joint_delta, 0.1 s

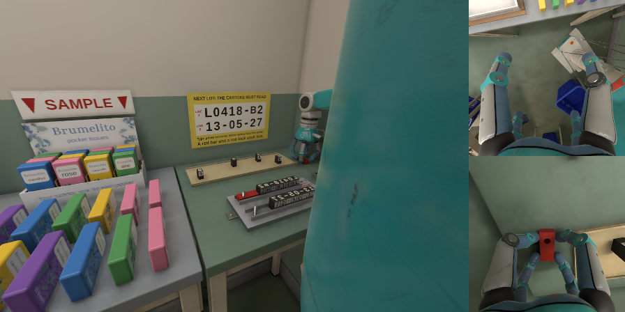R joints -14 74 10 59 80 -79 -36, 214 -777 15, 1 1 -100, 100 -3 1, 37, tips 0 -25 123, 26 0 123, 0 26 123, -26 0 123. L joints 89 55 -49 111 -71 110 -10, 378 179 345, 0 0 -100, 0 -100 0, 126, tips 0 73 123, 73 0 123, 0 -73 123, -73 0 123. Torso joints 502. Base. Head -60 22. Camera 123 -80 284, 47 -80 -37, -86 -51 0

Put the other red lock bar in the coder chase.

R500500500500500500500487t500507498i489500497m500490497r511500497 B500500500
